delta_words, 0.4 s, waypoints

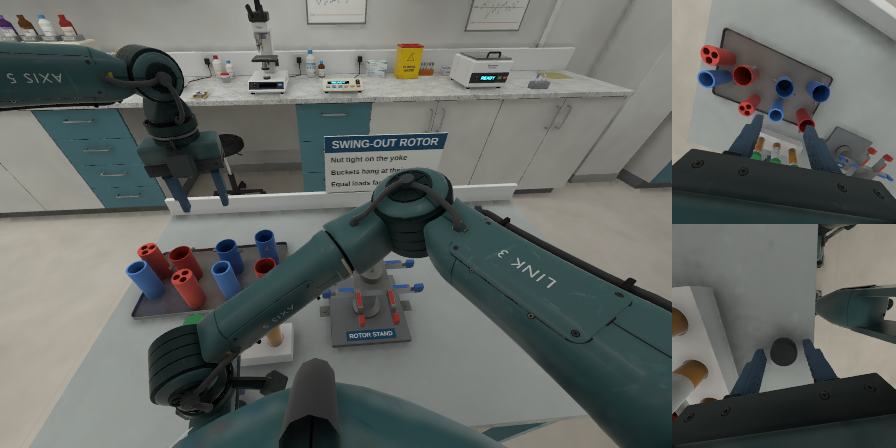R -160 499 101, 0 100 -1, 24 -1 -97, 52. L -244 286 380, 0 100 0, 96 0 28, 57. Base. Camera 521, 0 67 74, 100 0 0

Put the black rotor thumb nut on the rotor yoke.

R down 4 tipaway 0 L right 0 B500500500
